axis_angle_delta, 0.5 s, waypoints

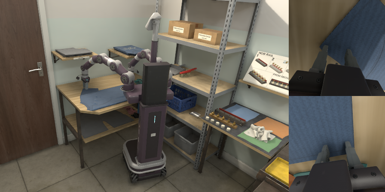R 510 38 826, 5 2 -100, 94 34 5, 42. L 462 544 832, 4 1 -100, -94 -34 -4, 44. Base. Camera -1655 648 1744, 85 -31 -43, -32 -95 6

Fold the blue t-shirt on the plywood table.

right position: 0.7 0.1 -1.6; rotation: -0.35 0.94 0.01 2.8
left position: 0.3 0.2 -1.9; rotation: -0.12 0.99 -0.01 2.1
base: 0.0 0.0 0.0
